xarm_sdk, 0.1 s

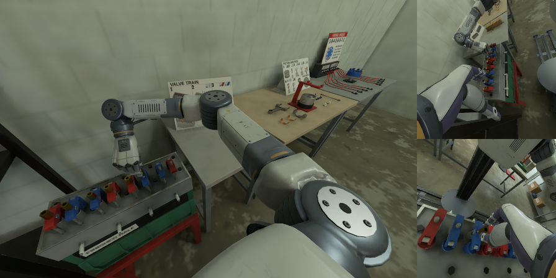R 515 -63 131, -2 1 -100, -92 38 2, 4, tips 15 33 124, 16 59 126, 7 45 62, -11 43 56, -22 41 51. L 410 285 320, 1 0 -100, -34 94 0, 96, tips 15 12 123, 21 -106 124, 4 -106 125, -13 -107 122, -28 -104 102. Base. Head -40 40. Camera 115 -54 549, 59 -49 -65, -64 -77 0
right.set_servo_cartesian([515.0, -62.8, 130.6, 178.9, 0.0, -112.5])
right.set_gripper_position(39)
right.move_thumb(14.8, 32.8, 124.3)
right.move_index(15.7, 59.2, 125.6)
right.move_middle(6.9, 45.3, 62.3)
right.move_ring(-10.6, 42.6, 55.9)
right.move_little(-22.0, 41.5, 50.8)
left.set_servo_cartesian([409.6, 284.7, 320.1, -179.7, 0.3, -159.9])
left.set_gripper_position(850)
left.move_thumb(15.0, 12.0, 123.1)
left.move_index(21.1, -105.7, 124.2)
left.move_middle(4.0, -106.2, 125.3)
left.move_ring(-12.5, -106.9, 121.5)
left.move_little(-28.1, -104.4, 102.2)
base.move(0.0, 0.0, 0.0)
head.move(-39.8, 40.2)

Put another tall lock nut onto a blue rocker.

right.set_gripper_position(0)
right.move_thumb(17.2, 50.4, 118.4)
right.move_index(18.3, 41.4, 118.7)
right.move_middle(6.9, 45.3, 62.2)
right.move_ring(-10.8, 42.9, 55.6)
right.move_little(-21.2, 40.6, 51.5)
left.set_servo_cartesian([409.4, 284.7, 320.1, -179.7, 0.3, -159.9])
base.move(0.0, -0.2, 0.0)
